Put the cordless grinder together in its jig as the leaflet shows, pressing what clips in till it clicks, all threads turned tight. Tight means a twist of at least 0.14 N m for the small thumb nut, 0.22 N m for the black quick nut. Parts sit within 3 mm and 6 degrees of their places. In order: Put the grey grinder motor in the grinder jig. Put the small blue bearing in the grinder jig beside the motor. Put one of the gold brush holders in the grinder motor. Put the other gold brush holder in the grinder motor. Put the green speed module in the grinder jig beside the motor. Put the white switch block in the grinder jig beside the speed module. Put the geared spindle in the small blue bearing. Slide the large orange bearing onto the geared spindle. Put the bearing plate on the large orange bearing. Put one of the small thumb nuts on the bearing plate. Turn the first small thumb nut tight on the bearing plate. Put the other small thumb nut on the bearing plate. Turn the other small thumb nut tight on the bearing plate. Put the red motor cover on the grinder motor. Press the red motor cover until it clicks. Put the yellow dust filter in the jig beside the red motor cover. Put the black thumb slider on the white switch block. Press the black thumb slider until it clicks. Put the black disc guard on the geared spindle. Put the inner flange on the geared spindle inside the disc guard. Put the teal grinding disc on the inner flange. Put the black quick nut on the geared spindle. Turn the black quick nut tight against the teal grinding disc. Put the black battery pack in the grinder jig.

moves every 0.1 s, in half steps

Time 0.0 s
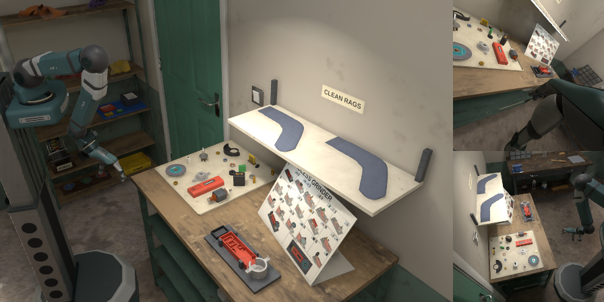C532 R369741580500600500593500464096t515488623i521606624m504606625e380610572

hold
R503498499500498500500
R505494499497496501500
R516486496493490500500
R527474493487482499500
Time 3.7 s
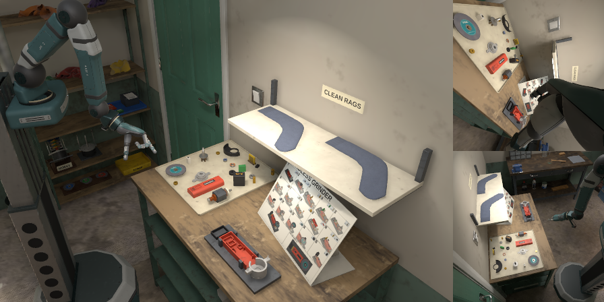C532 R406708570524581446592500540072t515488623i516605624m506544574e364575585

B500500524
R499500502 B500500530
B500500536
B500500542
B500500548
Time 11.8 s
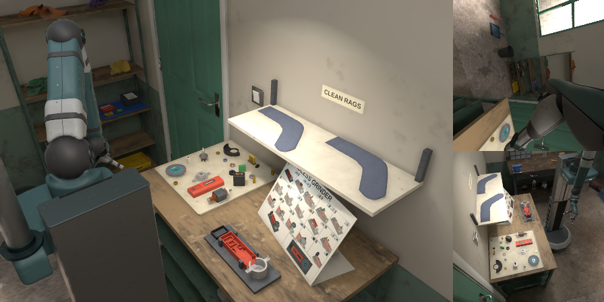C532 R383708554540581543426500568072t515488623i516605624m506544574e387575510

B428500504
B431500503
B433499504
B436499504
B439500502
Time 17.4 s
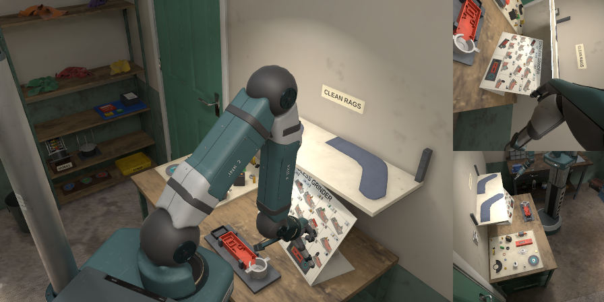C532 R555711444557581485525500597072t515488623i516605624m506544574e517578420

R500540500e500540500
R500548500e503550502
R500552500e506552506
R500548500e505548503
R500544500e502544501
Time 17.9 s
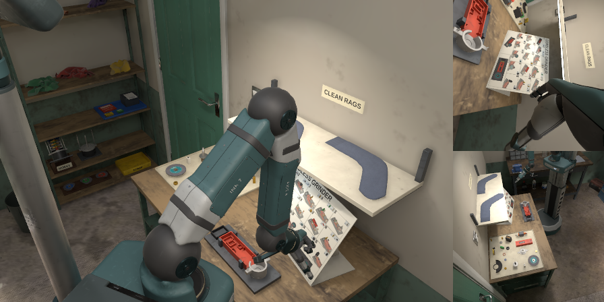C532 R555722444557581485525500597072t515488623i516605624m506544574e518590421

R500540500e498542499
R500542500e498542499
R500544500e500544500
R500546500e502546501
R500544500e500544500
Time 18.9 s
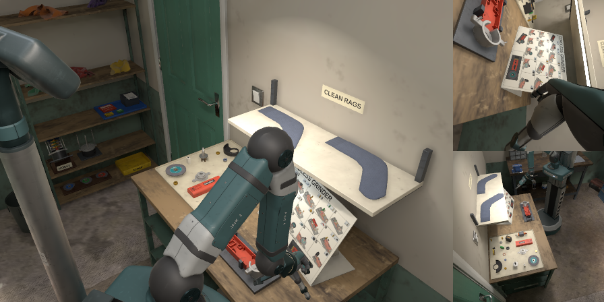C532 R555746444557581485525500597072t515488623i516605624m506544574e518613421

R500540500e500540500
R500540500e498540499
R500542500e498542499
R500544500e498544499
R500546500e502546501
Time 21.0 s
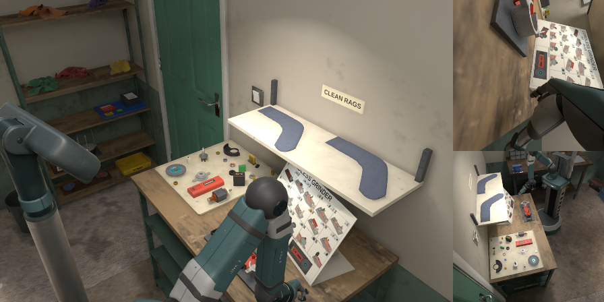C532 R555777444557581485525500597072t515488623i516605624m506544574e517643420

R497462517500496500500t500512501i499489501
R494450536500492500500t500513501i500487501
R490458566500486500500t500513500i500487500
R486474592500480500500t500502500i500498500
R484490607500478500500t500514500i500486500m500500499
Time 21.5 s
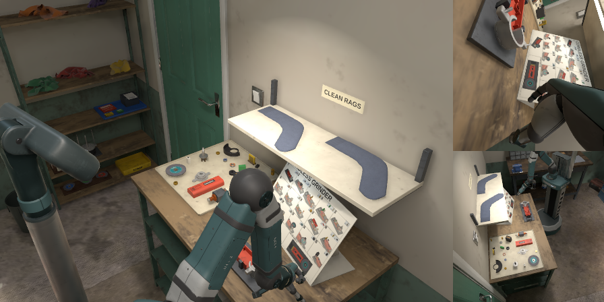C532 R553767456558581491516500599048t515503624i515589625m506544574e507636419

R481496612500478500500t500505500i500496500m500500501
R480500614500478500500t500519499i501481499m500500499
R480500617500480500500t500499500i500503500m500500501
R480502617502482501500
R478500618502482501500
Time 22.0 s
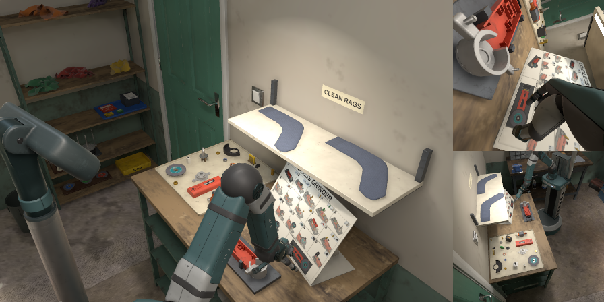C532 R550767485559581501498500600036t515512625i515582626m506544574e503640429

R476500616502482501500
R474500615500484500500
R468500614502484501500
R460500612502484501500
R450500605502484501500
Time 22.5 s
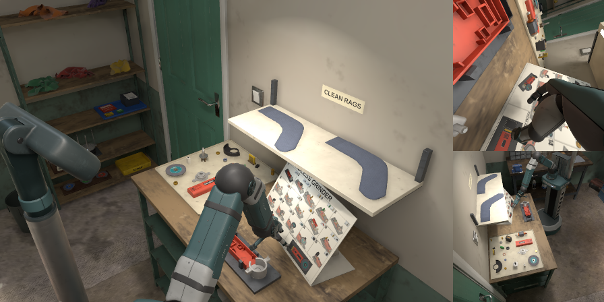C532 R543767515558581509484500599041t515509625i515585625m506544575e499647440

R443500601501482498500
R432500597501482498500
R425500593500482500500
R421500588502482501500
R419500587502482501500
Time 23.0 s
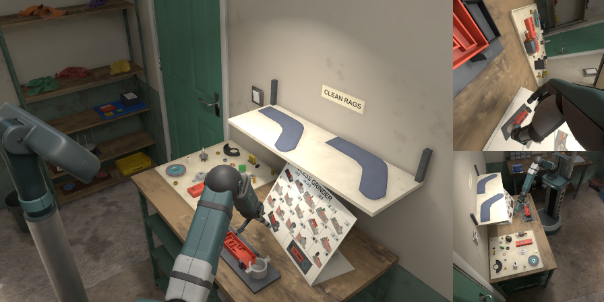C532 R528767539556581518468500595041t515509625i515585625m506544575e491655449

R418500586502484501500
R418500586500484500500
R418500586500484500500
R418498586500484500500
R418498586502486501500
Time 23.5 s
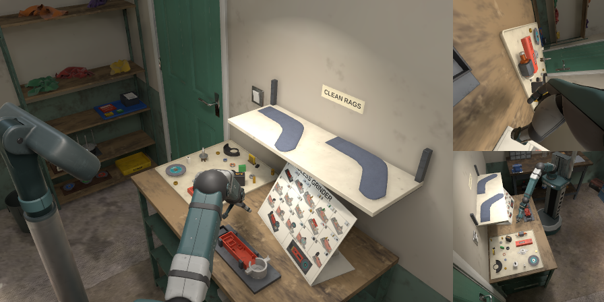C532 R510767559553581525457501590041t515509625i515585625m506544575e482665457

R419500584503486499500
R418500586503486499500
R419500584500486500500
R423500580500488500500
R432500569502490501500
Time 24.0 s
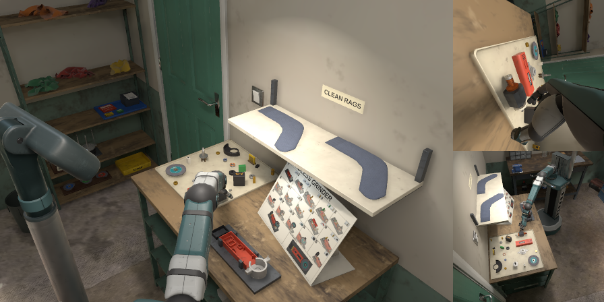C532 R488767583549581531445501584041t515509625i515585625m506544575e474684465

R454500549
R472498527503496499500
hold
R496498502
hold
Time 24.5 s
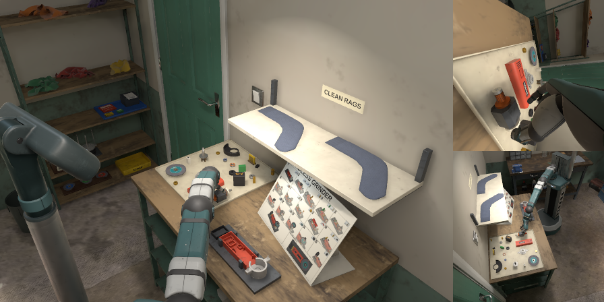C532 R481767590548581534442500582041t515509625i515585625m506544575e471695467

R499500502
hold
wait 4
R503500499
hold
hold
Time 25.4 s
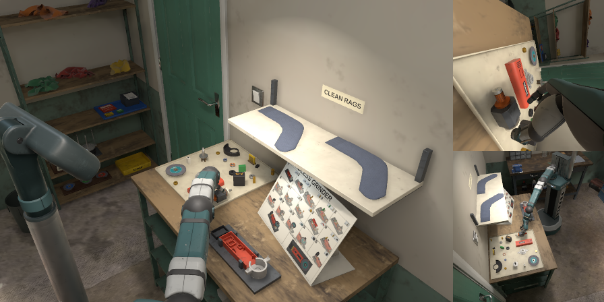C532 R482767590548581534443500582041t515509625i515585625m506544575e471695467

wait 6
R500504500
R498510499
R498522499499500502500
R500532500
R500534500
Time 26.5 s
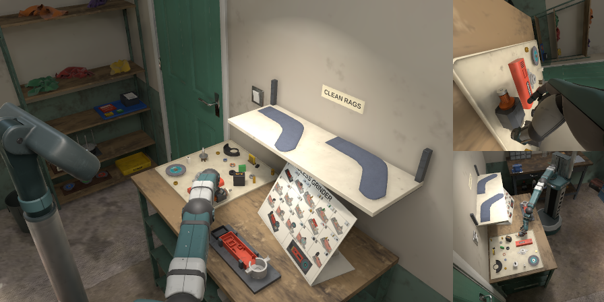C532 R481771590548581533443500582041t515509625i515585625m506544575e471699467

R500528500
R500520500
R501514498
hold
R500500500
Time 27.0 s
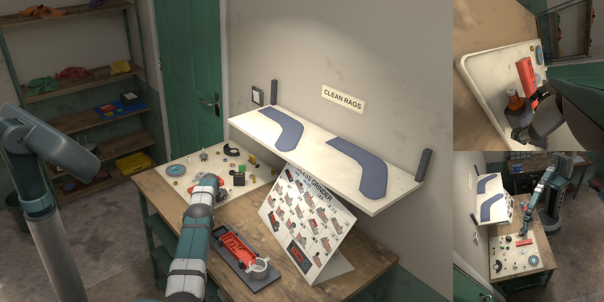C532 R481776590548581533443500582041t515509625i515585625m506544575e471703467

hold
R500500500500500500500t500504500i500495500
hold
Rt500504500i500495500
Rt500503500i500495500
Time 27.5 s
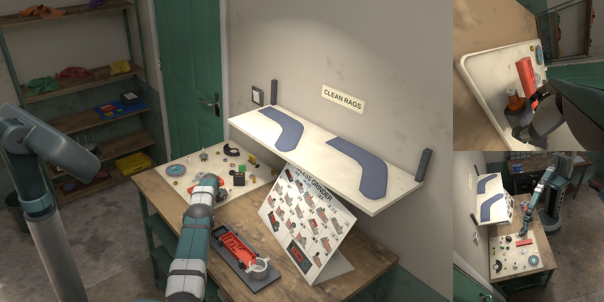C532 R481776590548581533443500582035t515512625i515581625m506544575e471703467

Rt500503500i500495500
Rt500503500i500495500
Rt500504500i500500499
Rt500504500i500501500
Rt500500499i500499500
Rt500508499i501488499m500500498
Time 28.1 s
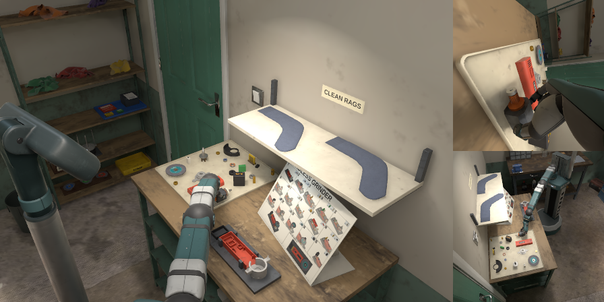C532 R481776590548581533443500582030t515516624i515578625m506544575e471703467

Rt501518497i502478496m500500497
Rt502526494i503473493m500500497
Rm500500497
Rt502527494i503473493m500500497
R500496500m500500497
R500488500m500500497
R503472495m500500497
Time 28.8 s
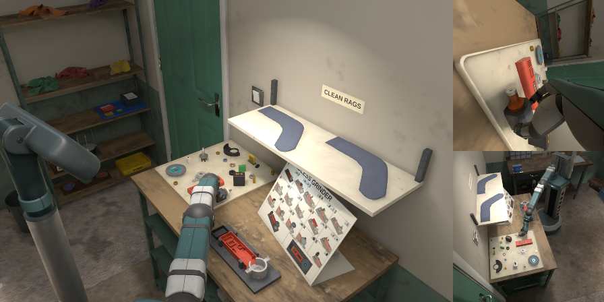C532 R481775590548581533443500582027t516518624i515575625m506544568e471703467

R510450487502502501500
R524442465502504501500m500500497
R539450440500506500500
R553466417500508500500m500500497
R559476407500510500500
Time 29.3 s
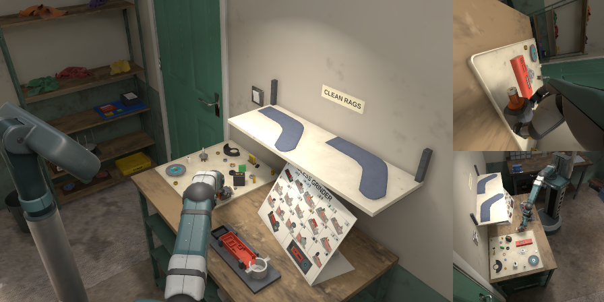C532 R488765579549581532446499584027t516518624i515575625m506544564e474677463

R561482404498510499500
R563482405497512501500t500526493m500501499
R563482405497512501500
R565482404498512499500
R565484404498512499500
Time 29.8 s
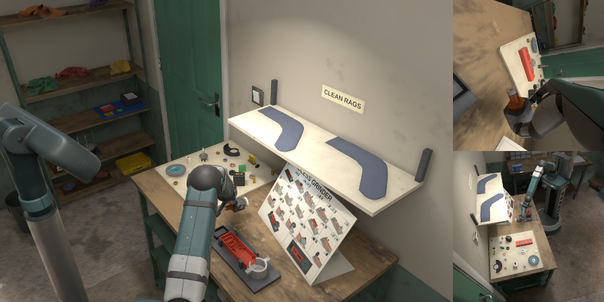C532 R503761555552581527454500589027t516518624i515575625m506545563e480656453

R564484406500514500500
R564484406500514500500
R566482407500516500500t499526494
R566482407497516501500
R566484407497516501500
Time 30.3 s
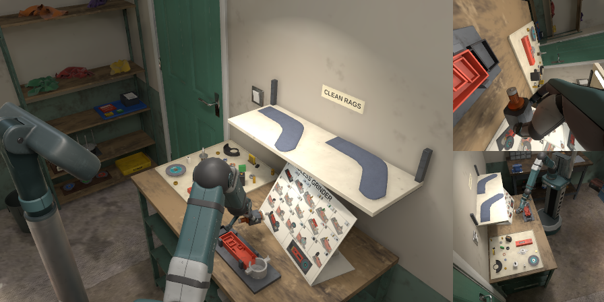C532 R518757531555581521466499594027t516518624i515575625m506545563e486644442

R564484406498516499500
R564484406500518500500
R564482406500518500500
R567482405498520499500
R569482406498520499500
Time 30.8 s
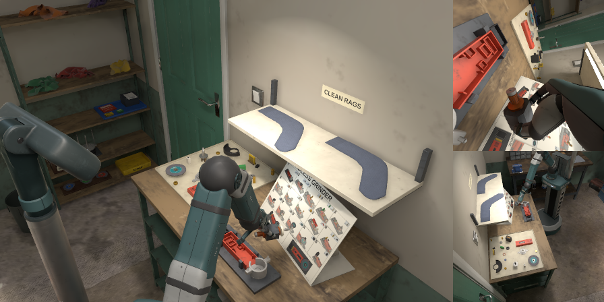C532 R533754507557581512480499598028t516517624i515575625m506545563e491635430

R569480409500522500500
R571478410500522500500
R575478412498522499500t499527493
R576476413498524499500
R577476416498524499500
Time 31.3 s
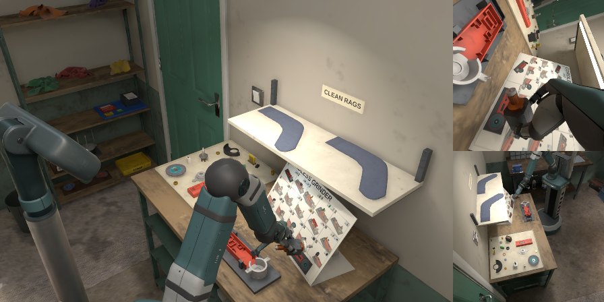C532 R550749484558581501500500600028t515517624i515575625m506545563e495629418

R577474416500524500500
R579474417500524500500
R579474417498524499500
R580472415498524499500
R580472415500526500500
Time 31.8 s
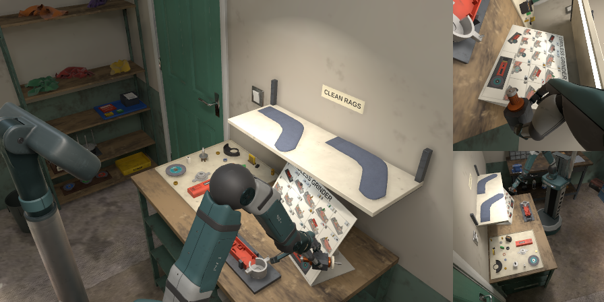C532 R569743463557581488521500598028t514517624i515575625m506545563e498626408

R580472415500526500500
R575474419498524499500
R567478424498520499500
R552482441498516499500
R536486461500510500500
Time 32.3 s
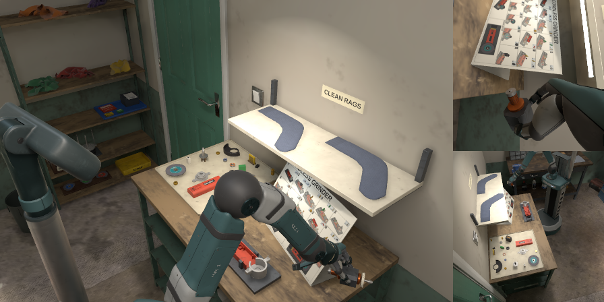C532 R586738444553582477539500592028t514517624i515575625m506545563e500625401

R517492480
R505494491501502498500
hold
R501496498
hold
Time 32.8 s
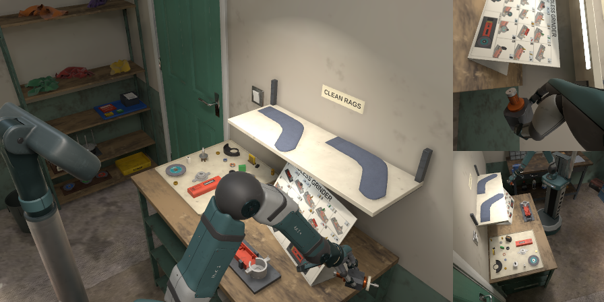C532 R588737442553581476541500591028t514517624i515575625m506545563e501625400

R500498500 B500500502
B500500508
B500500519
B500500530
R497496501 B500500541
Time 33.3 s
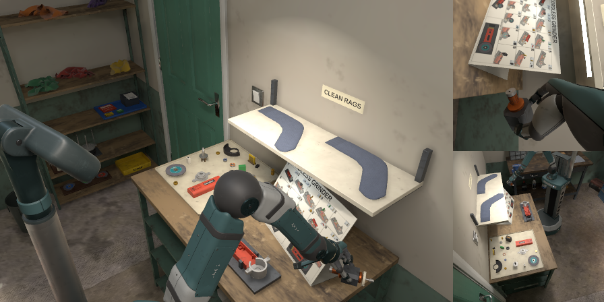C532 R585738447554581479537500593028t514517624i515575625m506545563e500625402

B500500549
R497496501 B500500557
B500500565
B500500572
B500500577
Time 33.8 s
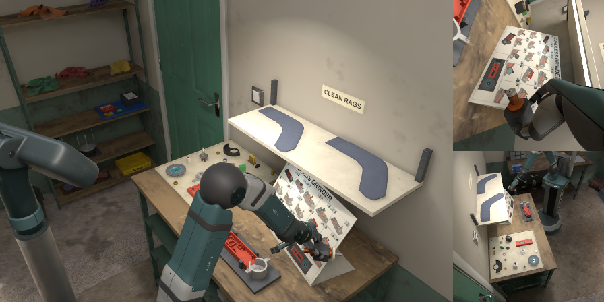C532 R565738472557581491517500599028t514517624i515575625m506545563e492625409

B500500581
R497496501498498499500 B500500583
B500500586
R497496501500500500500 B500500587
B500500586
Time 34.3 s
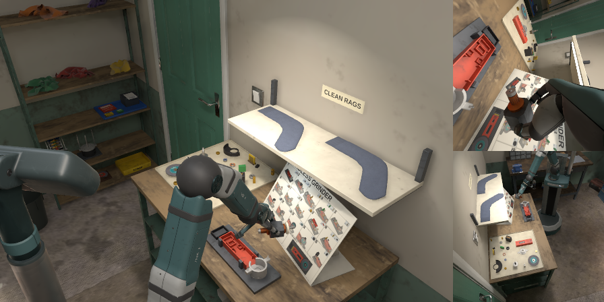C532 R530738498558581508486500599028t514517624i515575625m506545563e478625416

B500500582
R501498498 B500500579
B500500575
B500500568
Rt502527494 B500500561
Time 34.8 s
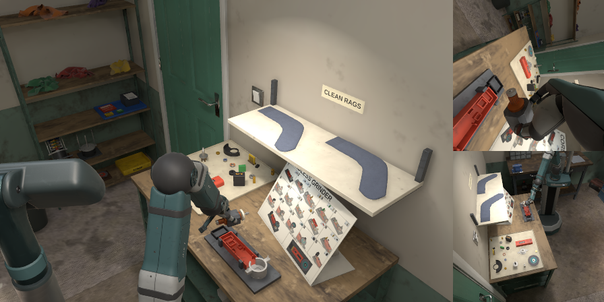C532 R492738511553581523460500592028t514517624i515575625m506545563e465625419

B500500553
R501496498 B500500544
B500500534
B500500524
B500500514
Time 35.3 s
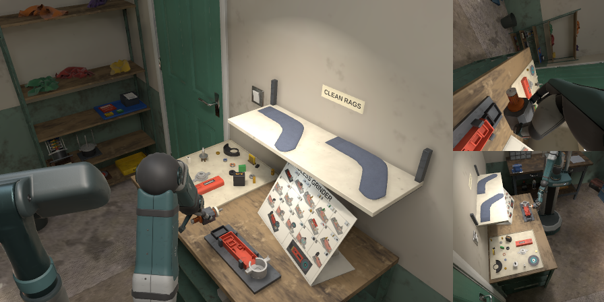C532 R472738514550581530448500585028t515517625i515575625m506545563e457625419

R503498499
hold
hold
R500496500
hold
hold
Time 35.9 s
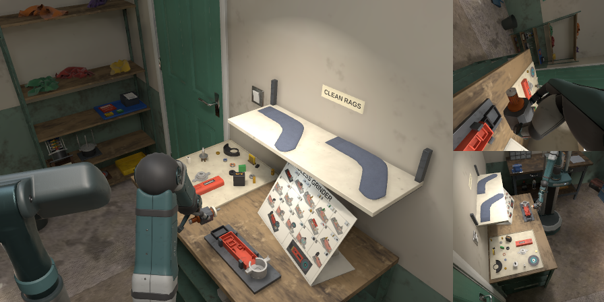C532 R470738514549581531446500584028t515517625i515575625m506545563e457625419

hold
B505500501
B515500502
B528500503
B539500503
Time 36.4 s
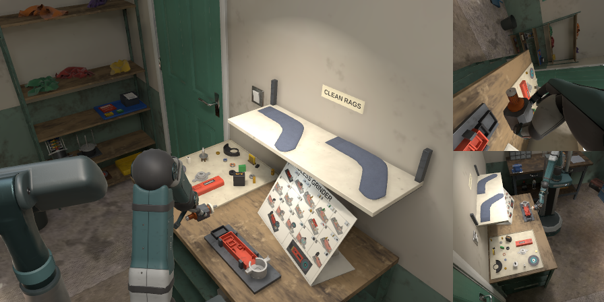C532 R465738521549581531446500584028t515517625i515575625m506545563e454625423

B549500504
B557500505
B564500507
B569501507
Rt500527493 B570501507
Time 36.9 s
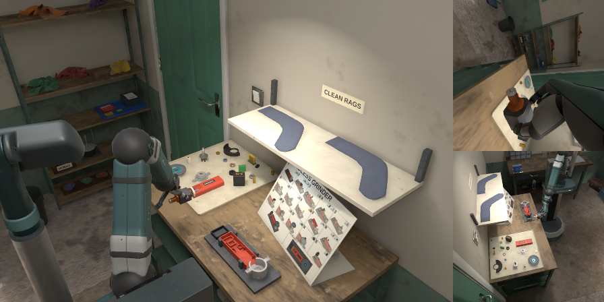C532 R445738547549581532444500583028t515517625i515575625m506545563e437625448

R498496499500500500500 B570500505
R501496498 B567500504
B563500506
B556501506
B548500504
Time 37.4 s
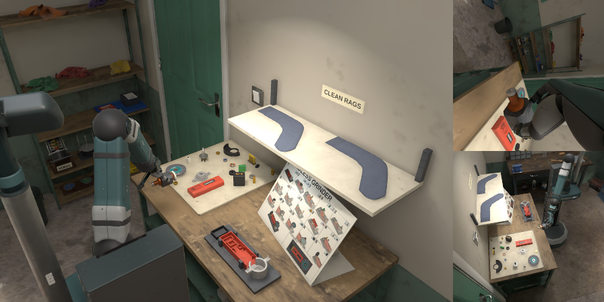C532 R426738572548581533443501582028t515517625i515575625m506545563e417625475

B537500503
B526500502
B514500502
B508500500
B511500500
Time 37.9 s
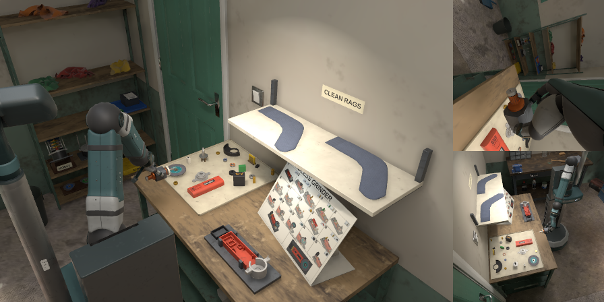C532 R418738582548581533442500582028t515517624i515575625m506545563e409625485

B523500500
B537500499
R495500504 B549500499
B558500499
B564500499
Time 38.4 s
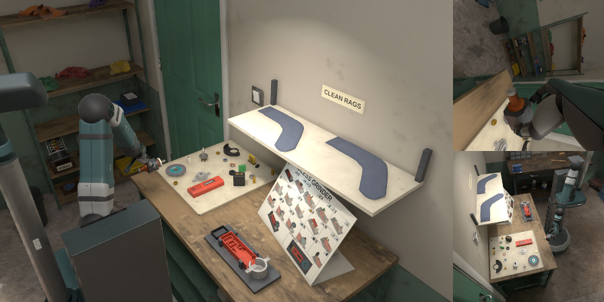C532 R405738600548581533443500582028t515517624i515575625m506545563e398625501

B567500499
B569500499
B568500499
B565500499
B559500500
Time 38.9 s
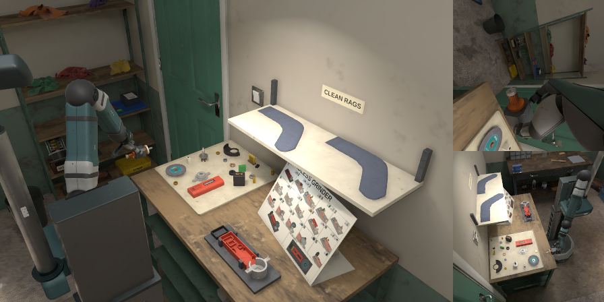C532 R387738626548581533443500582028t515517624i515575625m506545563e379625529

B551500500
B540500500
B528500499
B516500499
B505500496
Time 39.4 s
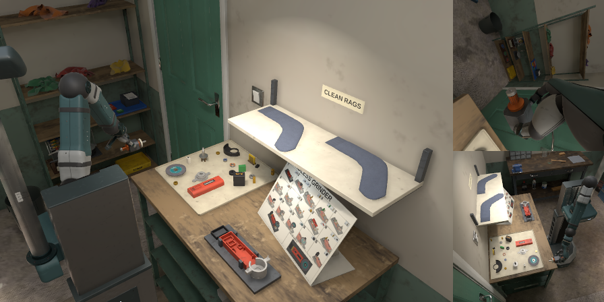C532 R377738641548581533443501582028t515517624i515575625m506545563e368625545

B500500487
B499500472
R503496499 B500500456
B500500443
B500500433
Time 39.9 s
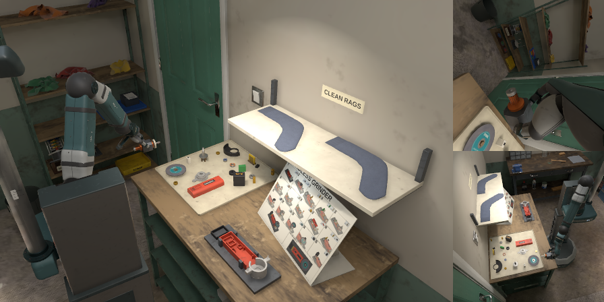C532 R397738639552581526455500589028t515517624i515575625m506545563e374625545

B500500426
R501498498 B500500422
B500500422
B500500426
B500500433
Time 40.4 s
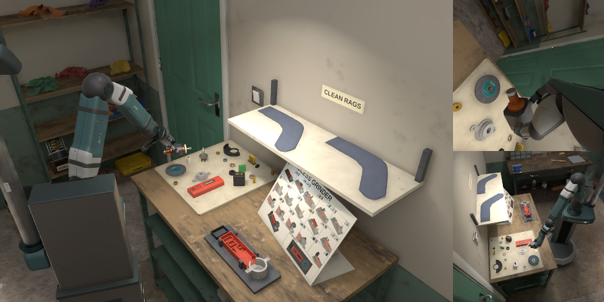C532 R435738628557581511480500598028t515517624i515575625m506545563e387625543

B500500442
B500500454
R498496499 B500500468
B500500484
R497496501
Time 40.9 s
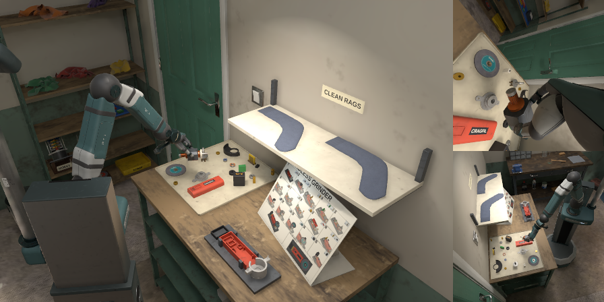C532 R451738619558581504492500600028t515517624i515575625m506545563e394625541

R497496501
hold
hold
hold
R502498492500502500500
R507500481500504500500
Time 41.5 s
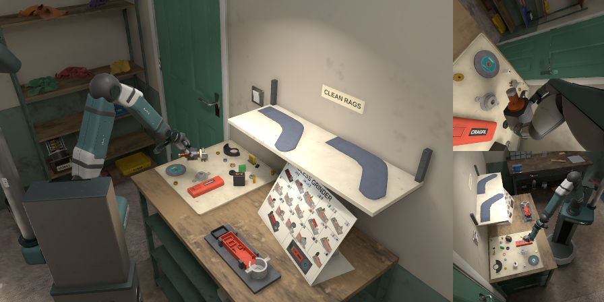C532 R451738619558581504492500600028t515517624i515575625m506545563e394625541

R519504458500508500500
R532506433500514500500
R543510414500520500500
R548512403500522500500
R551512397500524500500
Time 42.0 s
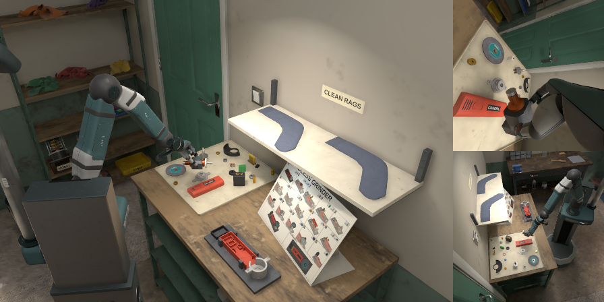C532 R458741602558582497505500600027t515517624i515575625m506545563e396624536

R551512397500524500500
R552512396498526499500
R553512397498526499500
R554512395500528500500
R552514396500528500500
